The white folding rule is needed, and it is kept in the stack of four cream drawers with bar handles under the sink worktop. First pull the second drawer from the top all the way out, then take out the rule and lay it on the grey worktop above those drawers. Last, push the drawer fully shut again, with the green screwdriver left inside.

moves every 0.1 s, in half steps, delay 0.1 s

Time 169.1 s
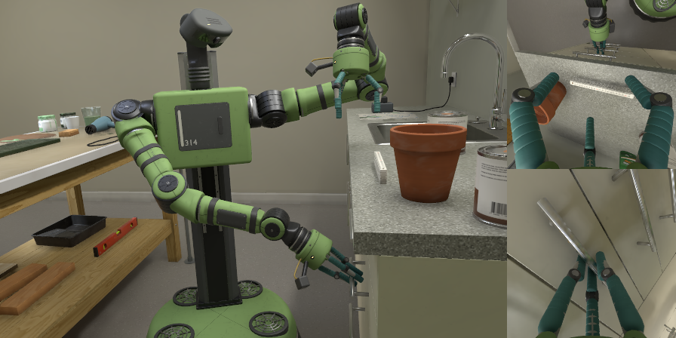C513 R550619463580557482445582513018e441570496 L553525483493595468470528591102e584511551

hold
R503500496499502498517
R498498496
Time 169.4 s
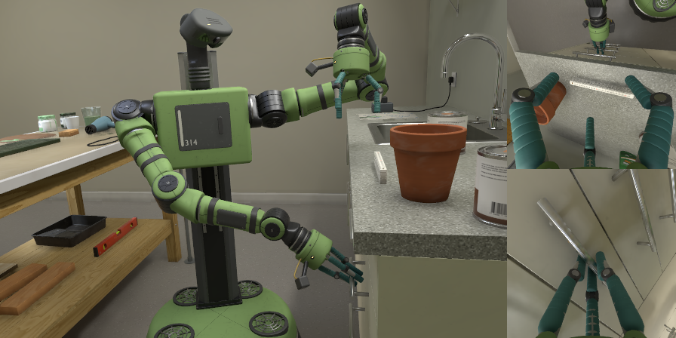C513 R550619463580557482445582513018e440570495 L553525483493595468470528591102e584511551

R488492499
R469484505500500500511
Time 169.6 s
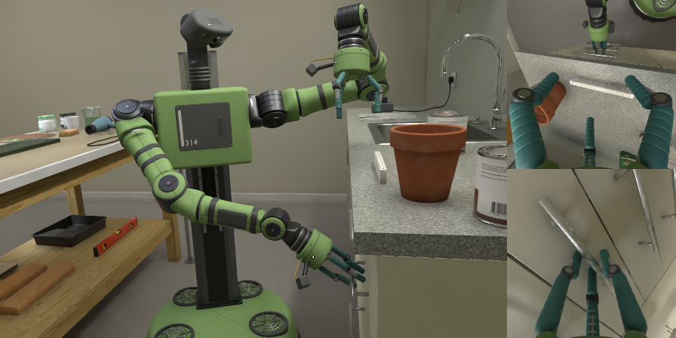C513 R551619463581556481445583513035e441570496 L553525482493595468470528591102e584511551

R445470511
R423458516500500500528
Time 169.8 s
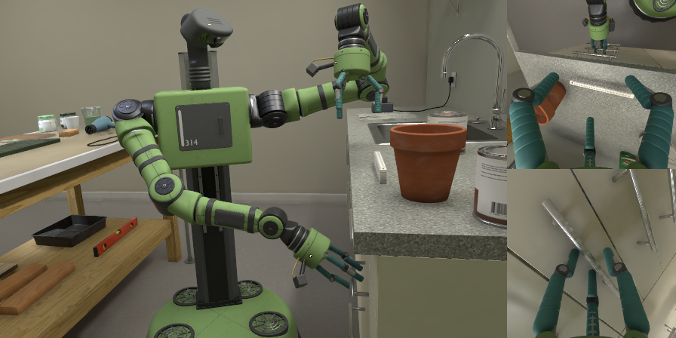C513 R548618463581556481445583513043e438571495 L553525482493595468470528591102e584511551

R403454522
R391456525500500500538
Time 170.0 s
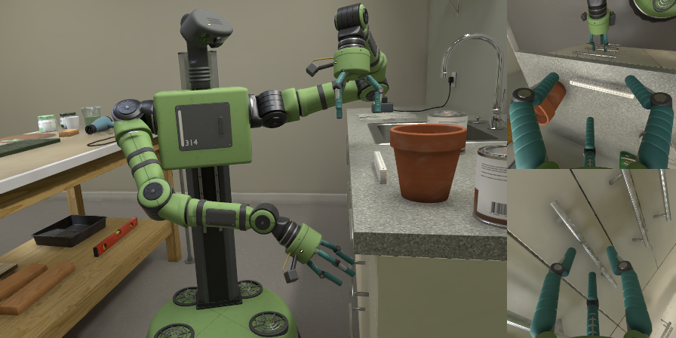C513 R543615464581556481445583513064e432573493 L553525482493595468470528591102e584511551

R392462526e382520486
R401468523500500500520e392512490
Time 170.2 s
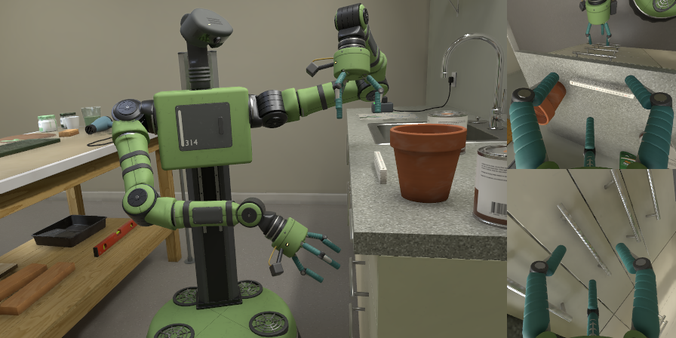C513 R534611466580556481445583513091e422576492 L553525482493595468470528591102e584511551

R420476520
R438482515
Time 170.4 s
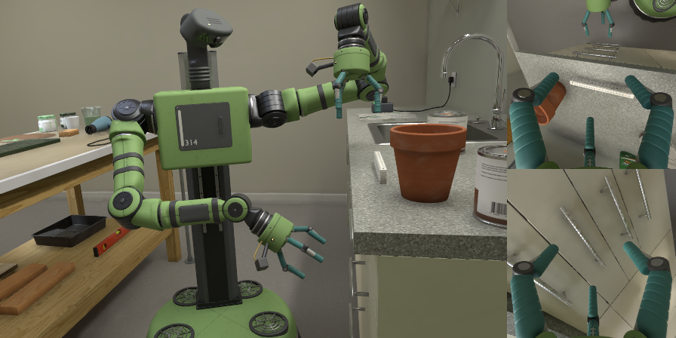C513 R527608468581556480446583513102e414578491 L553525482493595468470528591102e584511551

R460488510
hold
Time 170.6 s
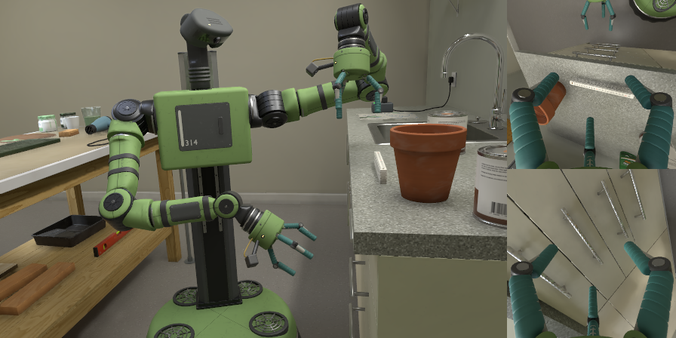C513 R522607469580556480445583513102e408578491 L553525482493595468470528591102e584511551

hold
hold
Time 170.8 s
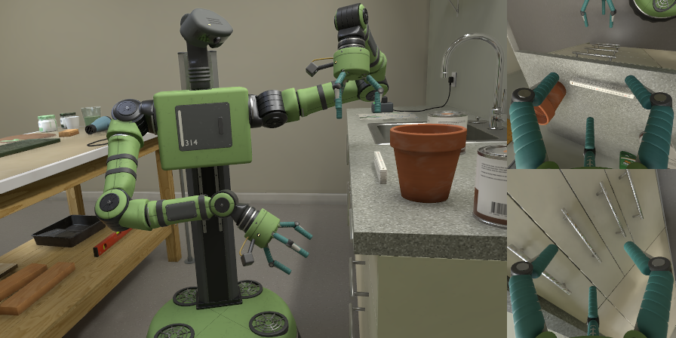C513 R520606470580556480445583513102e405578491 L553525482493595468470528591102e584511551

hold
hold
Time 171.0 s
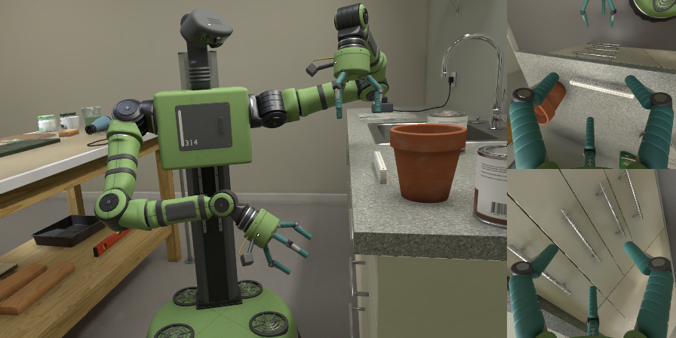C513 R520606470580556481445583513102e405578491 L553525482493595468470528591102e584511551

hold
hold
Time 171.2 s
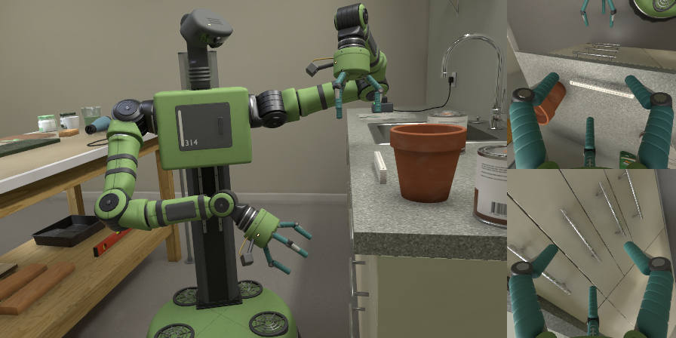C513 R520606470580556481445583513102e405578491 L553525482493595468470528591102e584511551

hold
hold
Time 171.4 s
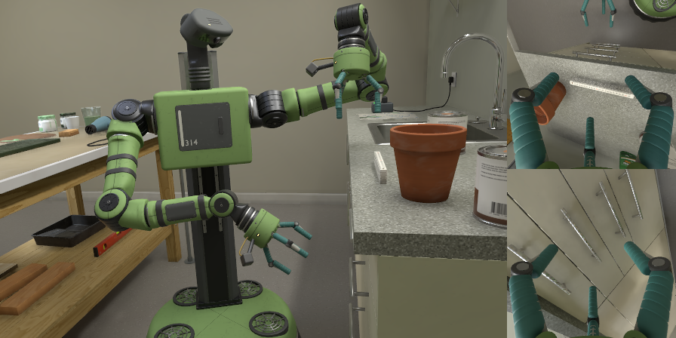C513 R520606470580556481445583513102e405578491 L553525482493595468470528591102e584511551

hold
hold
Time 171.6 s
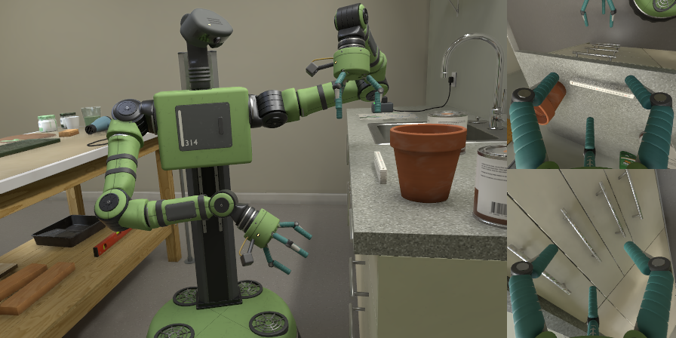C513 R520606470580556481445583513102e405578491 L553525482493595468470528591102e584511551

done
